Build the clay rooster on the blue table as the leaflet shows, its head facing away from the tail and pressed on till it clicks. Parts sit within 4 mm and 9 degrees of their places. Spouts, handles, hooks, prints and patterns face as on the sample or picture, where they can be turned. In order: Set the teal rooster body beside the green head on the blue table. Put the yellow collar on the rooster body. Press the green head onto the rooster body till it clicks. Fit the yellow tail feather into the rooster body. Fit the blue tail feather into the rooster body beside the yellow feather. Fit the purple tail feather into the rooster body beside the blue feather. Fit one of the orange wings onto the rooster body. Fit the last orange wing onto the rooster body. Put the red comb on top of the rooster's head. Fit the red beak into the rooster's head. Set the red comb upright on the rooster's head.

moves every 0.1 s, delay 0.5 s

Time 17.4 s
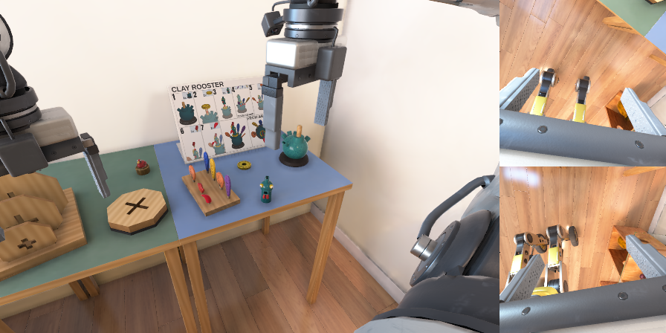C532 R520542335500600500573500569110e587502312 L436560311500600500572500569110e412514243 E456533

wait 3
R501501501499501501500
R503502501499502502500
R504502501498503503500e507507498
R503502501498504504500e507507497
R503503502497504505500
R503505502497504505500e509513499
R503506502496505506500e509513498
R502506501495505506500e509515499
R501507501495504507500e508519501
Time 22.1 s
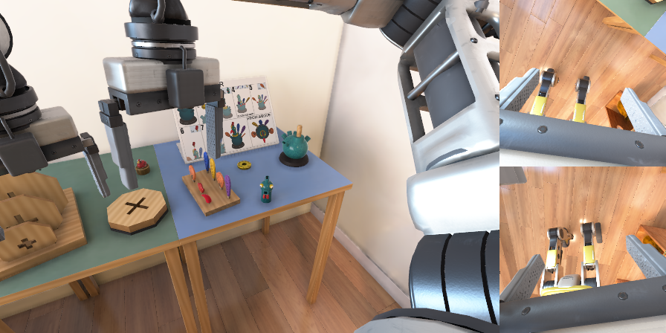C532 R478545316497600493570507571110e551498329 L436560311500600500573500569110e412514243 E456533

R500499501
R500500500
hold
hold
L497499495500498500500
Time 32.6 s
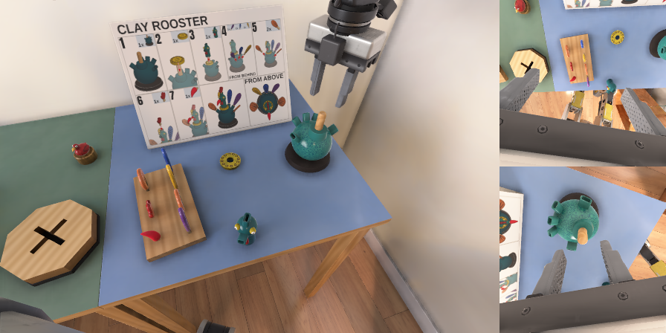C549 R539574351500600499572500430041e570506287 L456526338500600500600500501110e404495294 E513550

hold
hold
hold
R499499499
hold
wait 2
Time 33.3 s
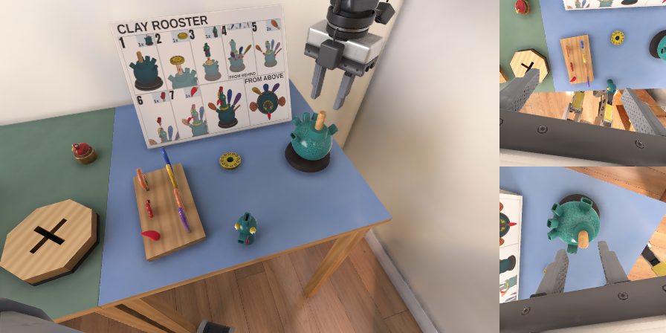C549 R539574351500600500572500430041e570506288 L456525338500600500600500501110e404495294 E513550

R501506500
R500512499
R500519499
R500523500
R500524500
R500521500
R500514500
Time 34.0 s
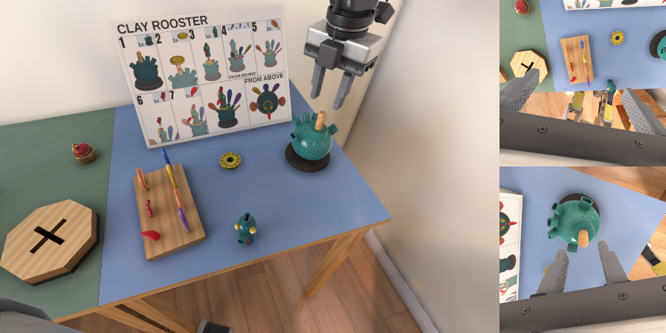C549 R539575351500600500572500430041e570506288 L456525338500600500600500501110e404495294 E513550

R500507500
R500502500
hold
R500500500500500500460
hold
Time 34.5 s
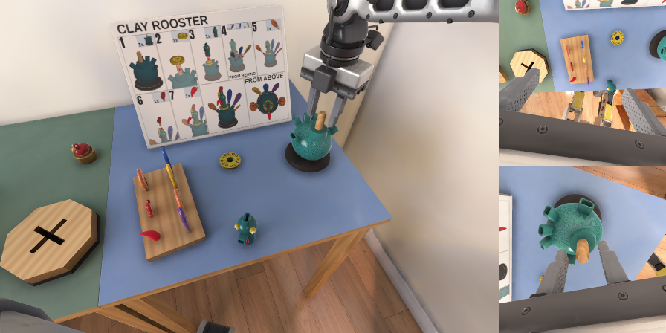C549 R539587351500600500572500430041e570512289 L456525338500600500600500501110e404495294 E513550

hold
hold
hold
hold
R500495499
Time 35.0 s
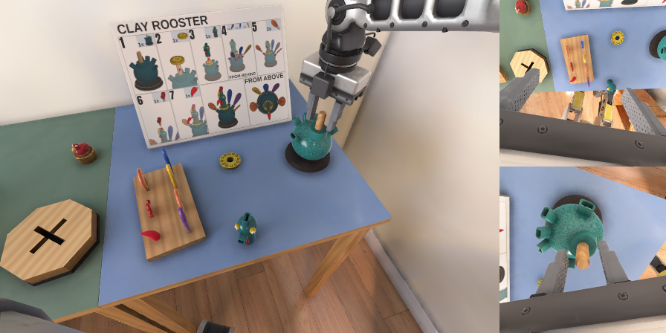C549 R539588351500600500572500430037e570513289 L456525338500600500600500501110e404495294 E513550

R498489498
R490482492501503500500
R481479485501505500500e498476493
R473481477501507500500
R469487472500508500500
R466493470500509500500
R466496470500510500500
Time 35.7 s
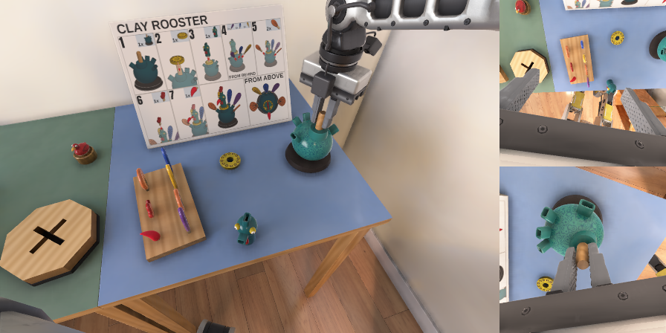C549 R539586350500600499571499430016e570510288 L456525338500600500600500502110e404494294 E513550

R466498470501510501500
R467501469500509501500
R468505470500509500500e480489497
R470509473500508500500e477492498
R480512482500505500500e483498500
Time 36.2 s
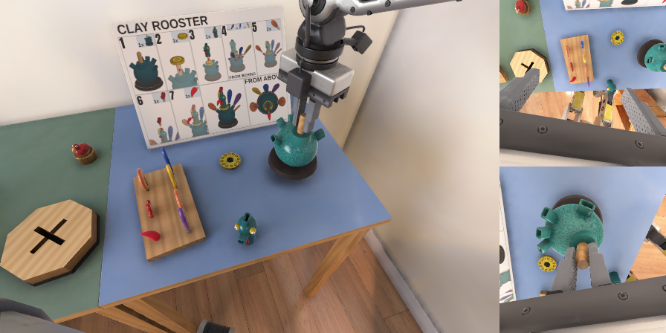C549 R523580337501600500560499420016e566499285 L456526338500600500600500501110e404495294 E513550

R490512491
R497509497501501500500
R499504499
R500500500
hold
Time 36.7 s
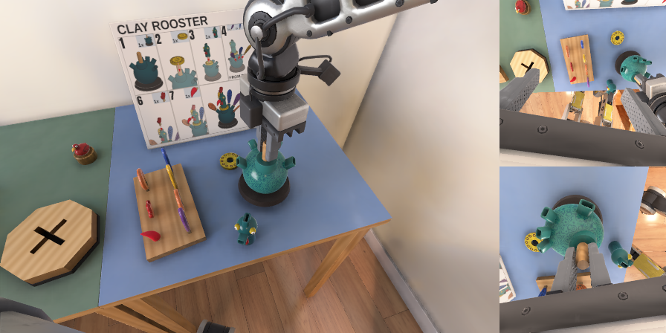C549 R506584322500600500547500412016e557495284 L456526338500600500600500502110e404495294 E513550

hold
R500501500500500500521
hold
hold
hold
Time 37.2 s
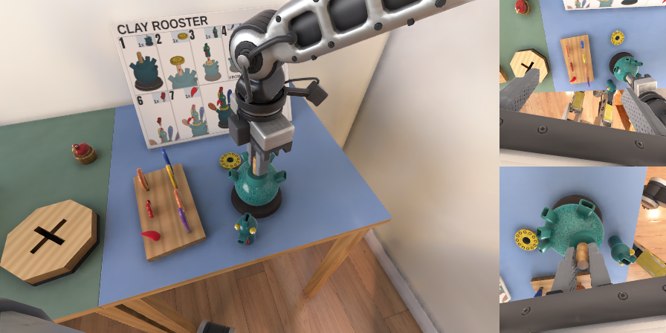C549 R505588320500600500546500411016e556496285 L456526338500600500600500501110e404495294 E513550

R500496500
R500490500
R501483500 L501503500
R502477499 L504509501
R506476498500497500500 L509520503
R515479496500492500500 L514533505
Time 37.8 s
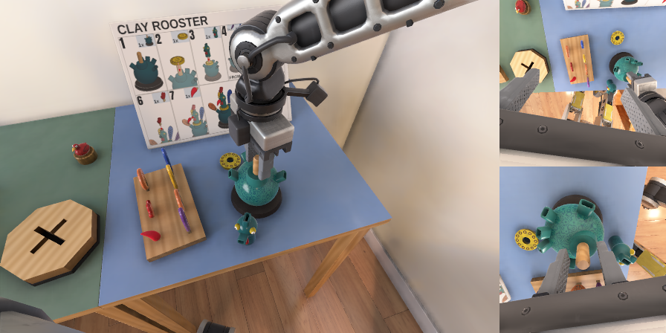C549 R505588320500600500546500411037e556496285 L456526338500600500600500501110e404495294 E513550

R523484494500487500500 L518542507
R526487493500483500500 L521547508
R526490492499481500500e525493491 L521548508500500500464e510510513
R526491492499481500500 L521549508
R527492493500481499500 L520548507
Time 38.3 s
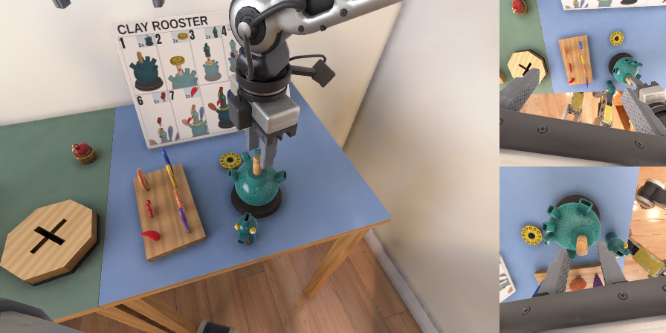C549 R507578320500600500549500413037e561491282 L459532338500600500600500502110e404497296 E513550

R527493493500481499500 L520549507
R527494492500481500500 L520549507
R527494492500482500500 L520549507e519515515
R528494493500482500500 L520548508e521515515
R528494493499481500500 L519548508e522519515
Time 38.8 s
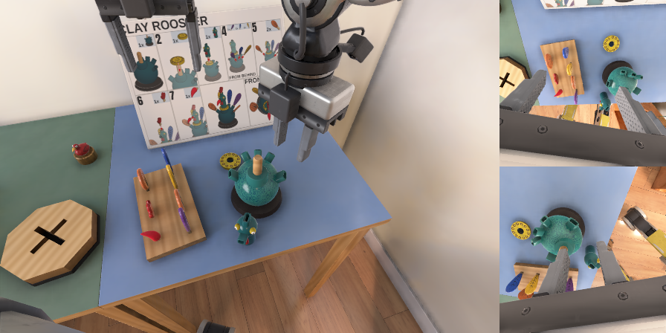C549 R520572316500600500574500432037e576488277 L470557342500600500600500502074e410504304 E513550

R527494493499481500500 L519549507e522522514
R527494492500481499500 L518549506e522523512
R527494492500481499500 L516544506e521522510
R527495492500481500500 L512537505
R527496493500481500500 L508527503
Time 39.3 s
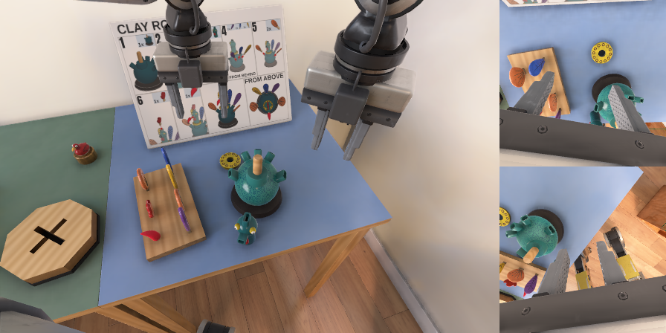C549 R534569312500600501591500459037e588488271 L479581346500600500600500501074e418511311 E513550

R528496492500481500500 L504515501
R527495492500484500500e519505481 L501506500
R526495492500488500500e516503481
R522496494500492499500
R514498497
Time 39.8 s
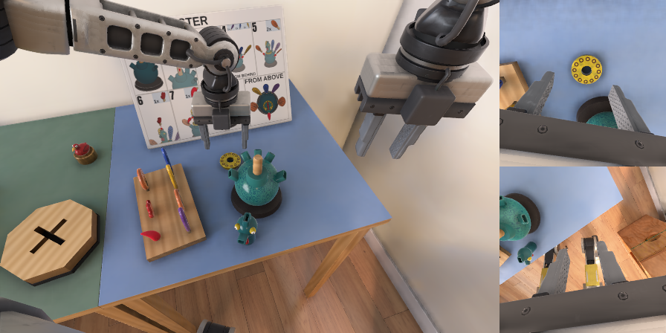C549 R550565308500600500600500496037e603492261 L488606349500600500600500502074e431524317 E513550

R506500499
R502500499499500500500
hold
R500500500500500500500
hold
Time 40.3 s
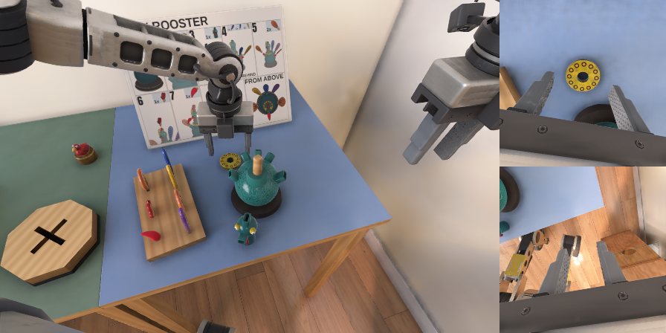C549 R562563304500600501598500519037e611494253 L489609349500600500600500502074e431525317 E513550

L500503500
L500508499
L500514499
L500517500
L500516500
L500510499
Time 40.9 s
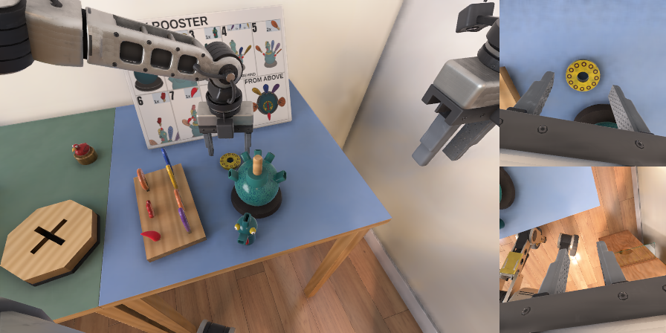C549 R564563304500600500598500520037e612495252 L489609349500600500600500502074e431525317 E513550

L500504500
hold
L500501500
L500500500500500500473
hold
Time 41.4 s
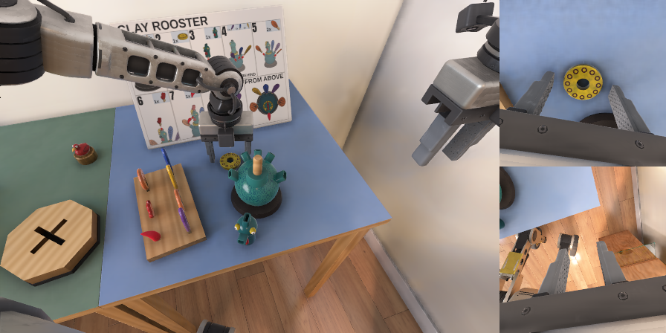C549 R564563304500600500598500520037e612495252 L489617349500600500600500501074e433529318 E513550

L500500500
hold
hold
L500500500500500500495
hold
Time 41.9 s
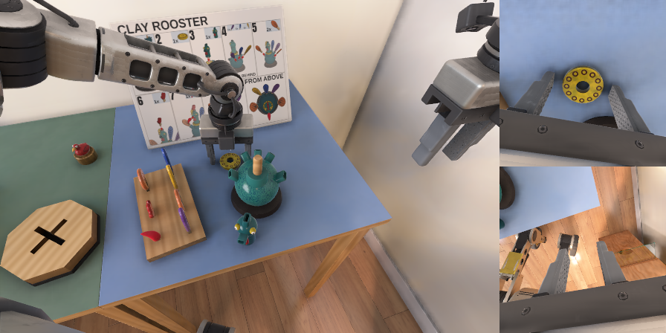C549 R564563304500600500598500520037e612495252 L489617349500600500600500502054e433530318 E513550

hold
L500493500
L500485499
L501471497500502500500
L504459494500504500500
L507452489500505500500e495472496
L509451483499506500500
L512452478499506500500
L514454474500506500500
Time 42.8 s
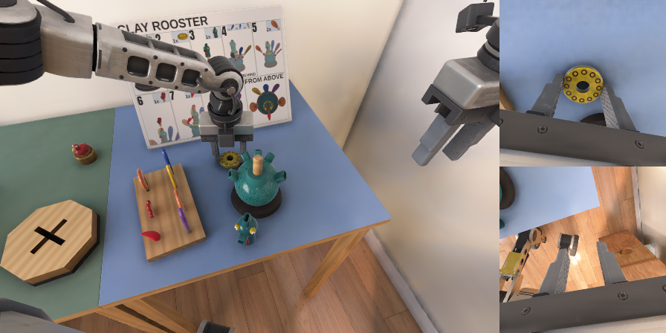C549 R564563304500600500598500520037e612495252 L489614349500600500600500502050e432528317 E513550

L517459469500507501500
L519464465499507501500
L520475464499506500500e511482497
L519486466500504500500
L514501475500503500500
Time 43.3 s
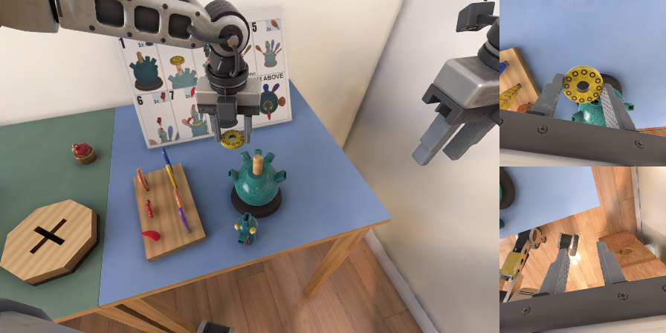C549 R564563304500600500598500520037e612495252 L493590342501600500600499492050e429515315 E513550

L508511486
L503513494
L501509498
hold
hold
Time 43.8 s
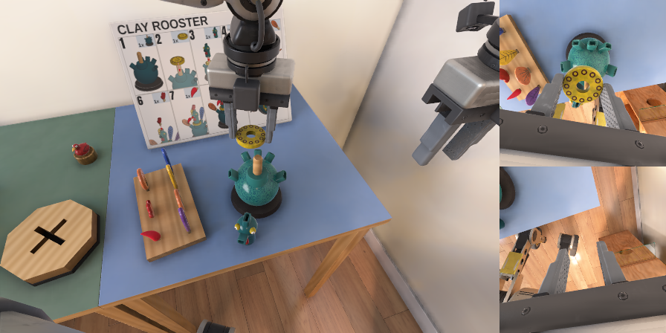C549 R564563304500600500598500520037e612495252 L503574323500600501598501481050e434504313 E513550

hold
L500503501500501500500
L500505501
L500507501
L500508500500500499500
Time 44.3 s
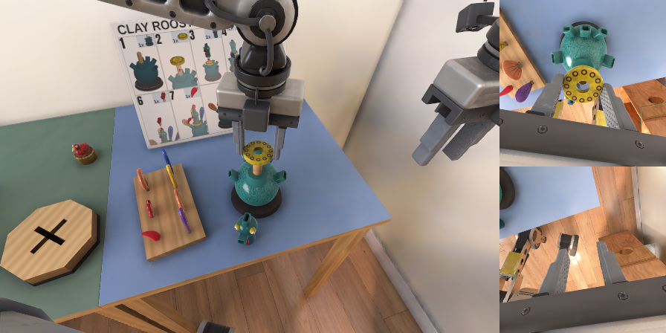C549 R564563304500600500598500520037e612495252 L505578320500600500598500480050e435506314 E513550

L500513500
L499517500
L500518500
L500517500
L500513500
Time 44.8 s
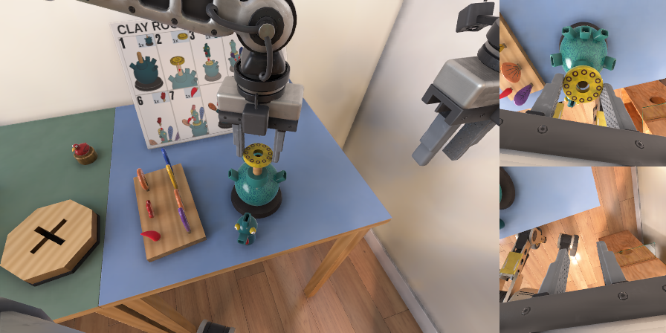C549 R564563304500600500598500520037e612495252 L505581320500600500598500479050e435508315 E513550

L500507500
L500503500
hold
hold
L500500500500500500519
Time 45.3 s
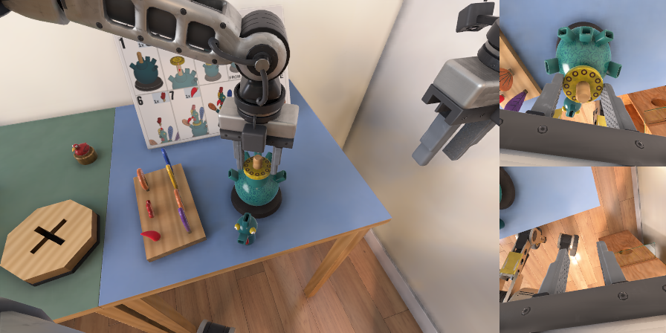C549 R564563304500600500598500520037e612495252 L505590320501600500598499479050e436512316 E513550

hold
hold
hold
L500497500
L500490500e500492498
L500479498e498486496
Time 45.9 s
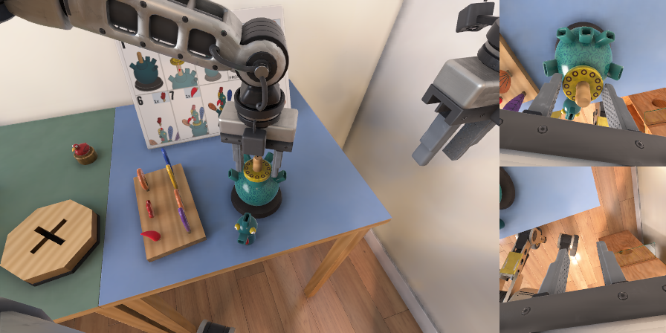C549 R564563304500600500598500520037e612495252 L505590320501600500598500479068e436512316 E513550

L499467494500502500500
L497461487
L495462478500503500500
L494475472500503501466
L493494470500502501500
L493515472499502500500e499499499
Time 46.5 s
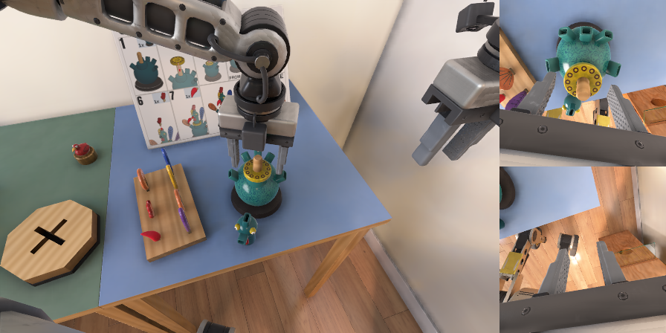C549 R564563304500600500598500520037e612495252 L505584320501600500598499479069e435508315 E513550

L494532474499503500500
L496538480500503500500
L498536488500502500500
L499526494
L499515498
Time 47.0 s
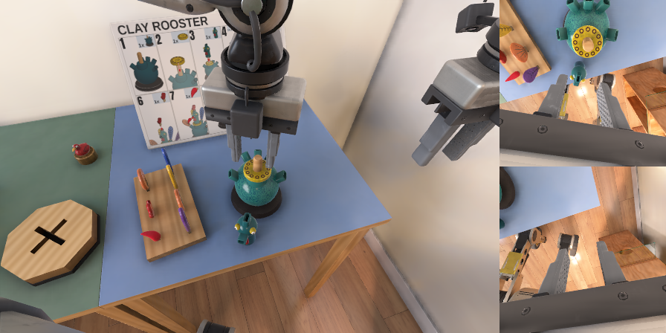C549 R564563304500600500598500520037e612495252 L502572307500600501597500474035e431502312 E513550

L500506500
hold
L500500500
hold
hold
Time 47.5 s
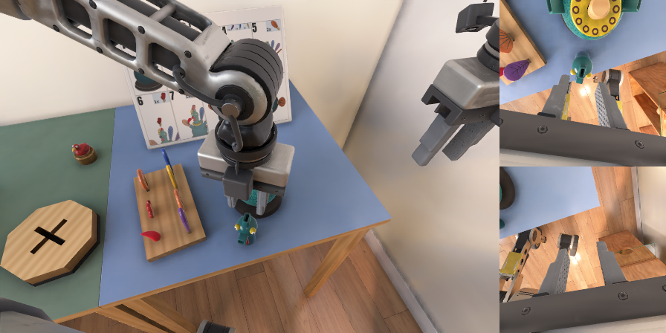C549 R564563304500600500598500520037e612495252 L500589299500600500596500471035e434508315 E513550

L500506501
L499514501500499500500
L499520500
L500522500
L500517500
L500509500
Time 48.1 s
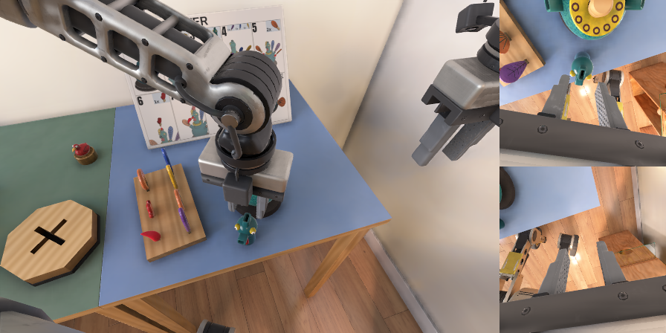C549 R564563304500600500598500520037e612495252 L500591299500600500596500471035e435509315 E513550

L500503500
hold
hold
L500500500500500500464
hold
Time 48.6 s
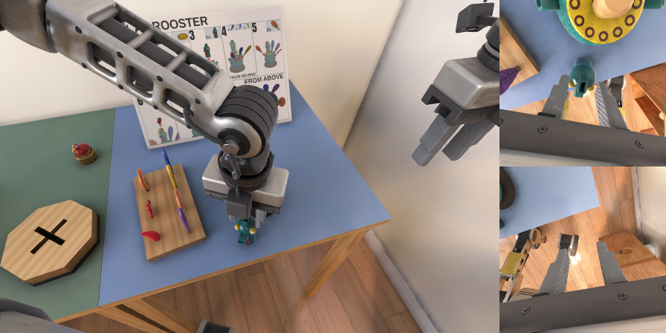C549 R564563304500600500598500520037e612495252 L500599300500600500596500472035e436514316 E513550

hold
hold
hold
hold
L500493500e500493498
L500484501500499500500
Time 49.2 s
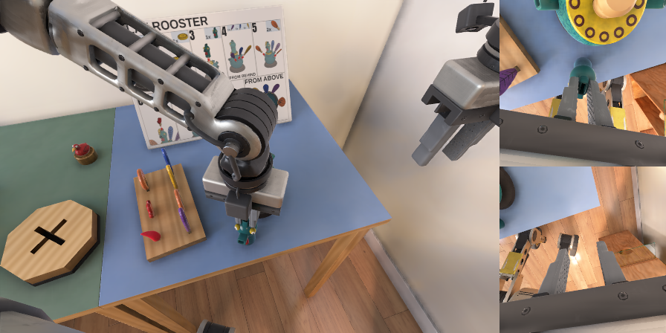C549 R564563304500600500598500520037e612495252 L500600300500600500596500472011e436514317 E513550

L501470503500497500500
L502459507500495500500
L503451511500493500500
L504448515500492500500e491476489
L504449518500491500500e494477489
L505451522500492500500e497481491
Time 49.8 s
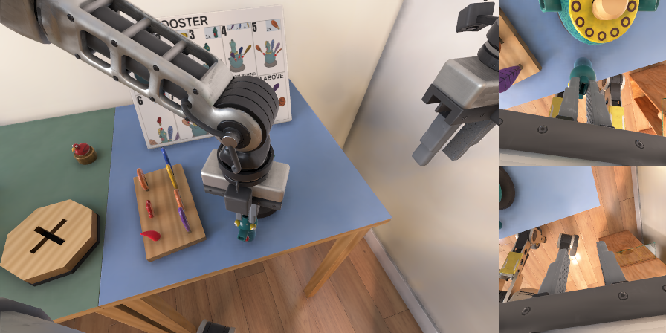C549 R564563304500600500598500520037e612495252 L500595300500600500596500473011e436512316 E513550

L507458527500492500500e502487494
L508469530500493500500e507492497
L507487526500495500500e508498501
L504502519
L502509510
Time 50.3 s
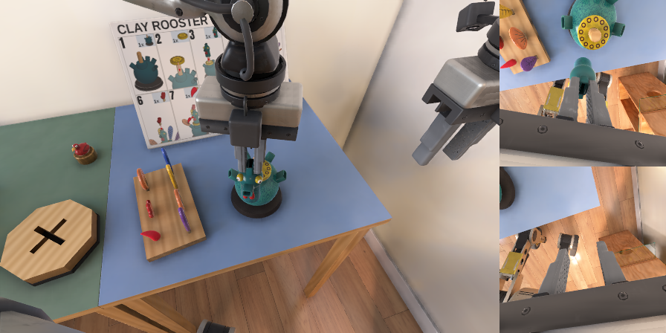C549 R564563304500600500598500520037e612495252 L501569307500600500599500487011e431500311 E513550

L501507504
L500504501
hold
hold
hold
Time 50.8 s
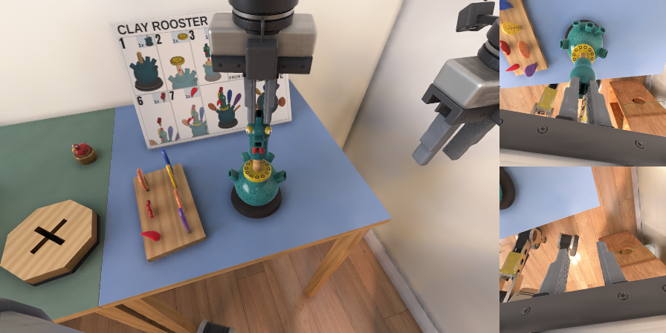C549 R564563304500600500598500520037e612495252 L505560320500600500600500495011e434498310 E513550

L500503500
L500506500500499501500
L500508499
L500510499
L499514500
L499517500
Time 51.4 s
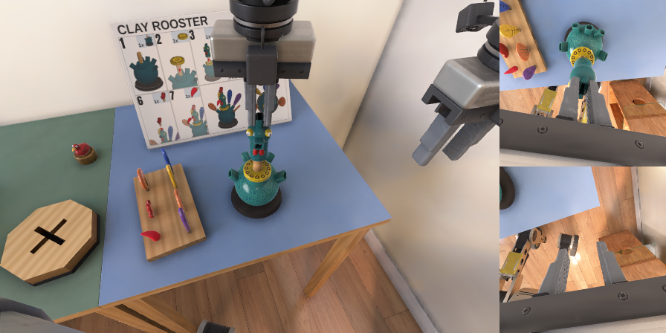C549 R564563304500600500598500520037e612495252 L505561320500600500600500495011e433498311 E513550

L500516500
L500513500
L500512500
L500510500
L500511500
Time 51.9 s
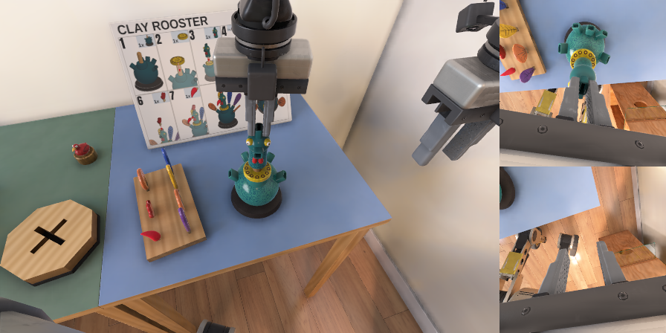C549 R564563304500600500598500520037e612495252 L505567320500600500600500496011e434500312 E513550

L500513500
hold
hold
L500508500
L500504500
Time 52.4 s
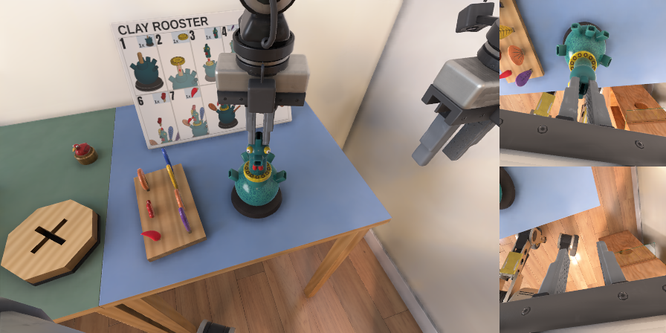C549 R564563304500600500598500520037e612495252 L505571321500600500600500496011e435503313 E513550

L500501500
L500499500
L500498500
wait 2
L500498500500500500520
hold
L500499500
hold
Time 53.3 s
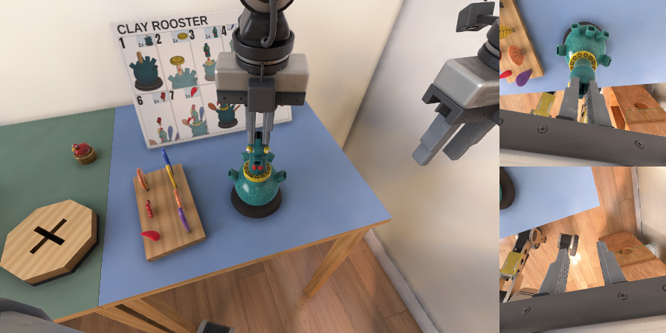C549 R564563304500600500598500520037e612495252 L505571320499600500600501496011e434502313 E513550

L500497500e500496498
L500491500e500493497
L496485500
L489482501501498500500
L476485501502495500500
L462493502503491501500
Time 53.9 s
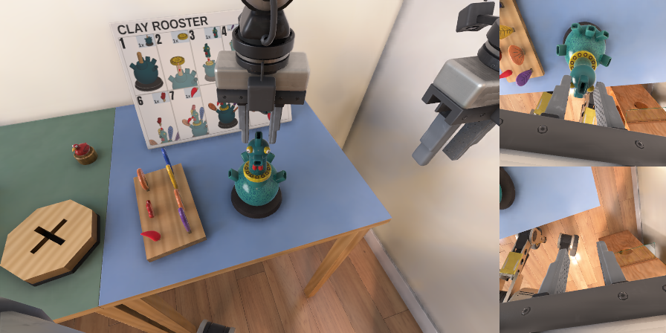C549 R564563304500600500598500520037e612495252 L505570320500600500600500496031e434502313 E513550

L453504503504488502500
L451515504505486502500e460505484
L454524504505486501495e462509484
L458530503505487501500
L462535504505487501500
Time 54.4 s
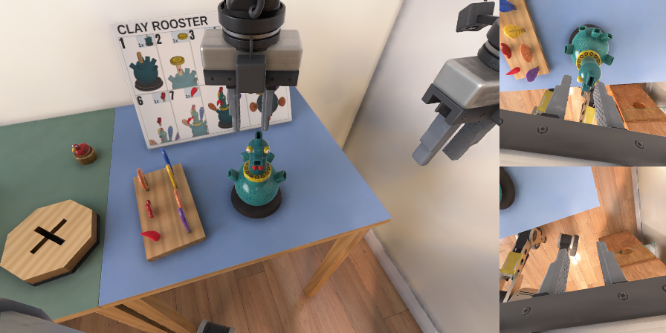C549 R564563304500600500598500520037e612495252 L497563321500600502600500501031e424499308 E513550

L465538504505487501500
L471536503505489501500
L478531503503493501500
L487523502502496500500
L495513502
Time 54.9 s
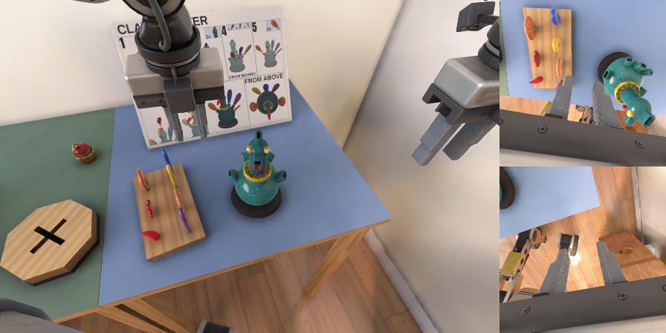C549 R564563304500600500598500520037e612495252 L475572323496599510597501523026e408503302 E513550

L499506501
hold
hold
hold
L500506500
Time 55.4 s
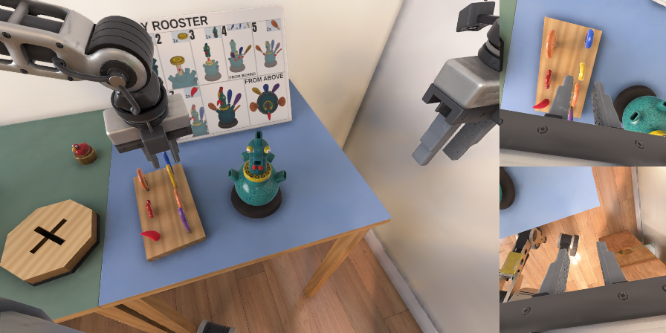C549 R564563304500600500598500520037e612495252 L461590324493599516592500540026e399513298 E513550

L500513501501500501500
L500519502
L499521503e502514505
L499516502e500515503
L499509501e499511501
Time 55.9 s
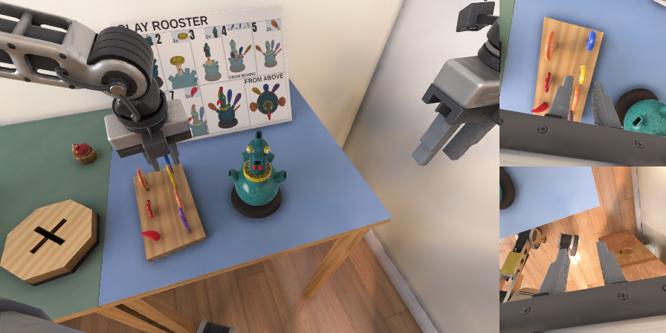C549 R564563304500600500598500520037e612495252 L461591325493598516592500540026e399513299 E513550

L500503501
hold
hold
L500500500500500500474
hold
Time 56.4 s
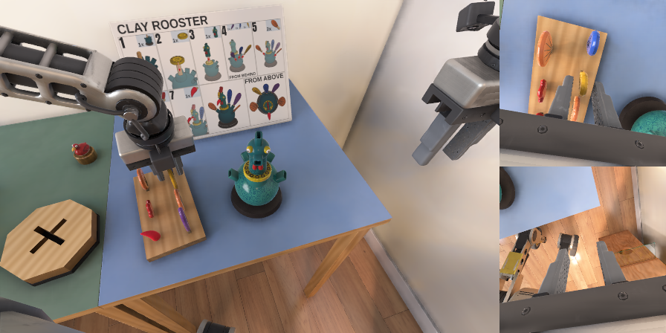C549 R564563304500600500598500520037e612495252 L461599326492598517592500540026e400518301 E513550

hold
hold
hold
hold
L500494500
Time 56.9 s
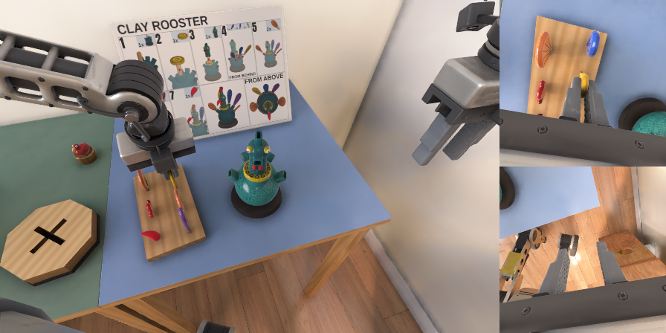C549 R564563304500600500598500520037e612495252 L461600326493598517592500540006e400520301 E513550

L500489500
L501485501500499499500
L503483503498497498500
L505484504495492497500
L508487506493488495500
L509490507492487494500
L510491508492486494500
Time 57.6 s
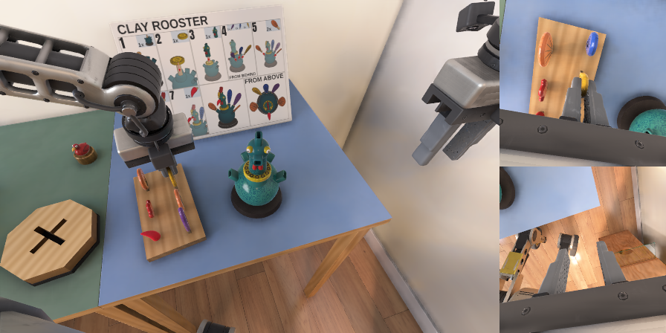C549 R564563304500600500598500520037e612495252 L461597326493598517592500540006e399519301 E513550

L510491509491485494500
L510491509490485495500
L511492509490485496500
L511493509490485496500
L511493509490485497500
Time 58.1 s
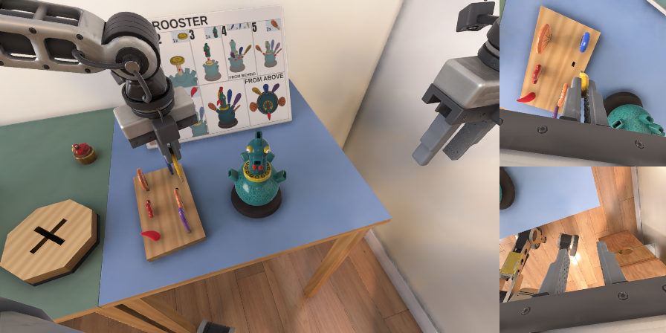C549 R564563304500600500598500520037e612495252 L465589329499600504581498558006e400517301 E513550

L511493509490485497500
L512493509490486498500
L512494509489486498500e515499509
L512494509489486499500
L512494510489486499500
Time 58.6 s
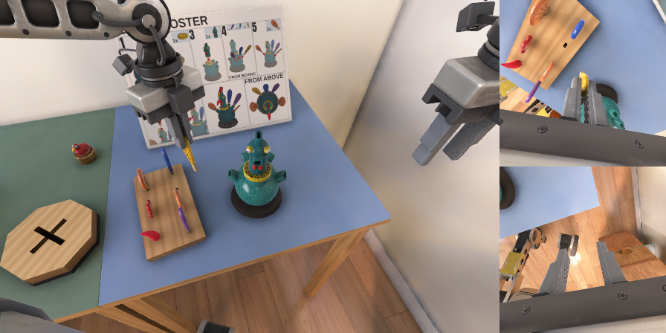C549 R564563304500600500598500520037e612495252 L471585334508599486562506578006e406517305 E513550

L512494509488486499500
L512495509488486500500
L513496509488486501500
L513496509487487501500
L513497508488488501500
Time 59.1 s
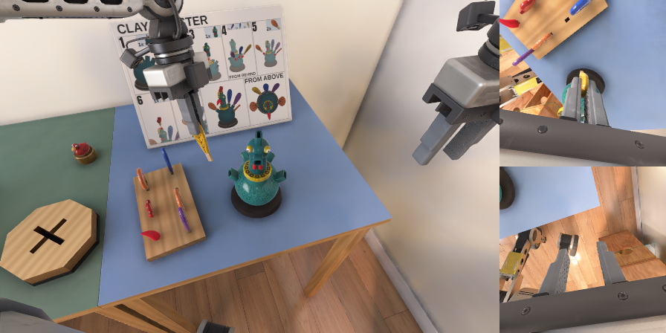C549 R564563304500600500598500520037e612495252 L477581339517594470540521589006e413517310 E513550

L514498507489489502500
L514501506491492502500
L513504504494495501500
L508504500498497500500
L504504498
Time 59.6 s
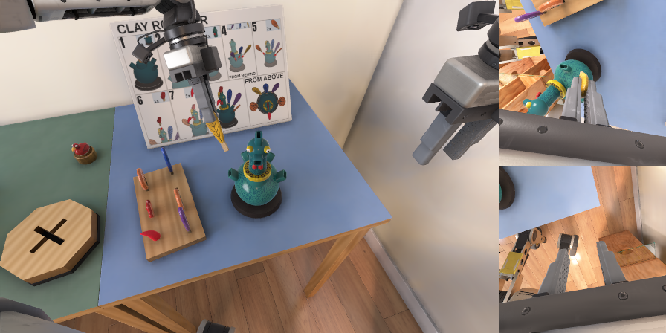C549 R564563304500600500598500520037e612495252 L484579344526585454517543589006e424521315 E513550

hold
hold
hold
L501501499499500500500
L503503498
